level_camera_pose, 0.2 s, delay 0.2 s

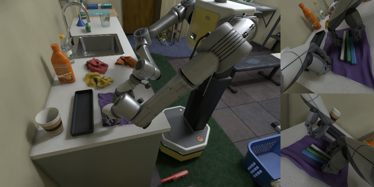R -69 571 555, 1 100 -2, -96 0 -26, 41, tips 14 21 134, 25 79 135, 6 79 135, -12 78 132. L -110 575 444, 1 100 4, 77 2 -64, 2, tips 17 -42 133, 25 -61 135, 6 -61 134, -11 -57 132. Base. Camera 1505, 2 66 75, 100 -3 0
R483643389501600498404500474041t500500500i500500500m500500500r500500500 L473644361501600504577502436002t500500500i500500500m500500500r500500500 B500500500

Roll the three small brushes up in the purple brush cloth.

R483643389501600498404500474050t499496500i500504500m500505500r500505500 L473644361501600504576501436007t499502501i500498501m500499501
